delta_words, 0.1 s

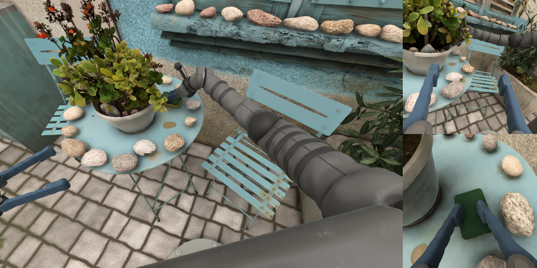R -155 575 692, -66 66 36, 48 0 88, 30. L -381 415 215, 73 14 67, 68 -8 -73, 124. Camera 1420, 0 79 62, 100 0 0

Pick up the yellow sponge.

R left 7 near 21 open 28 L right 0
